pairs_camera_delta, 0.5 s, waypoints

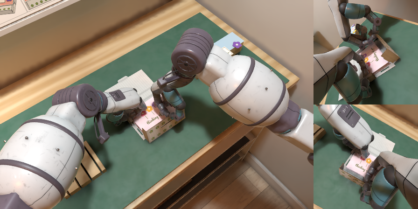R 44 38 829, 20 85 50, -57 -31 76, 0, tips 25 43 133, 29 63 134, 9 56 79. L -94 35 876, -3 41 91, -77 58 -29, 0, tips 26 -43 132, 34 -68 136, 9 -55 79. Base. Camera 1579, -2 -54 -84

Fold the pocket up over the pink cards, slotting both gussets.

R: position x=-1 y=+1 z=+5 rotation rx=-1.8 ry=+1.2 rz=-1.2 thumb thumb_x=+1 thumb_y=+12 thumb_z=-6 index index_x=+1 index_y=-12 index_z=-7 middle middle_x=+0 middle_y=+0 middle_z=+0 | L: position x=+1 y=+5 z=+5 rotation rx=-0.2 ry=+0.3 rz=+0.6 grip=+1 thumb thumb_x=+1 thumb_y=-11 thumb_z=-4 index index_x=-4 index_y=+13 index_z=-9 middle middle_x=+0 middle_y=+0 middle_z=+0 | base forward=+0 left=+0 turn_left=+0.0
